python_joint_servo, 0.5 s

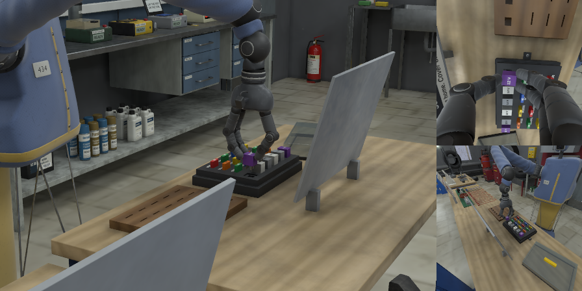R joints 121 27 -122 103 -68 23 -3, 769 -132 109, -2 0 -100, -96 26 2, 25, tips 0 -25 177, 15 23 178, -15 23 178. Torso joints 598. Base. Camera 1142 -1852 624, -25 93 -27, 97 26 1
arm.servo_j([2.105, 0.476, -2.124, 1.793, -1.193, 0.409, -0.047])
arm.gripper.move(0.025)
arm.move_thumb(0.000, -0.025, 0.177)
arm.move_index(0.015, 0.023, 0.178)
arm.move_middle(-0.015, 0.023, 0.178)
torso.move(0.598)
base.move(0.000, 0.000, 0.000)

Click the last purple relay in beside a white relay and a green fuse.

arm.servo_j([2.086, 0.475, -2.123, 1.794, -1.180, 0.389, -0.039])
arm.gripper.move(0.011)
arm.move_thumb(0.000, -0.020, 0.175)
arm.move_index(0.015, 0.018, 0.177)
arm.move_middle(-0.015, 0.018, 0.177)
base.move(0.000, 0.000, 0.001)
